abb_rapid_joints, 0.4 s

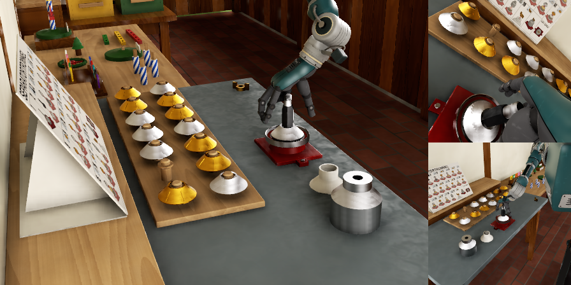R joints 4 88 -61 131 3 -66 116, 298 -360 93, -3 -3 -100, 80 -59 -1, 96, tips 15 -12 123, 24 106 124, 6 106 125, -10 41 66, -21 40 59. Torso joints 825. Base. Camera 1335 397 615, -65 -63 -42, -68 73 -4
MoveAbsJ [4.4,87.9,-61.4,131.2,2.5,-65.6,116.5], vmax, fine, tool0;
g_MoveTo 96.0;
Set_thumb [15.0,-11.8,123.1];
Set_index [24.2,105.9,124.2];
Set_middle [6.3,106.3,125.1];
Set_ring [-9.5,40.6,66.0];
Set_little [-21.4,39.5,59.0];
Set_torso [824.7];
Set_base [0.0,0.0,0.0];

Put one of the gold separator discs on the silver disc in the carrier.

MoveAbsJ [8.3,99.9,-54.9,137.6,12.8,-56.9,106.3], vmax, fine, tool0;
Set_thumb [15.0,-12.0,123.5];
Set_index [24.1,105.8,124.2];
Set_middle [6.2,105.7,125.0];
Set_ring [-9.5,40.7,66.1];
Set_little [-21.1,39.5,58.5];
